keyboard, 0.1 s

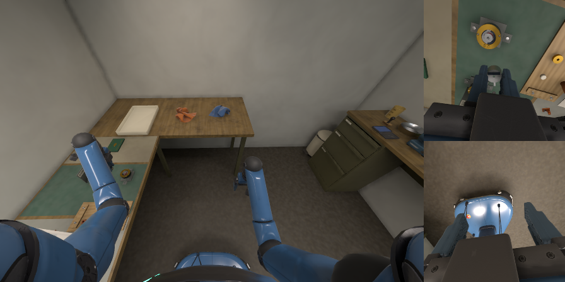R 179 741 349, 0 100 0, 100 0 -1, 94. L -549 646 420, -10 99 8, 10 9 -99, 23. Base. Camera 803, 0 72 69, 100 0 0

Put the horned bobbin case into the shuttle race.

L> d4 f15 w9 k1 e5 l1 x23
